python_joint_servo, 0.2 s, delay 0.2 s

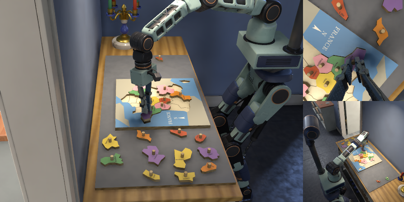R joints -18 72 33 45 -27 71 -100, 600 358 872, -8 6 -99, 65 76 0, 10. Torso joints 385. Base. Camera 692 1477 1650, -8 -83 -55, -100 8 3
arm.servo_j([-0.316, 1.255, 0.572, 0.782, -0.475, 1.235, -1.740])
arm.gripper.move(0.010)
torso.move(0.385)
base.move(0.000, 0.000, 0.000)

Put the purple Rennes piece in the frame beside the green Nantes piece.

arm.servo_j([-0.318, 1.275, 0.567, 0.784, -0.478, 1.213, -1.740])
arm.gripper.move(0.000)
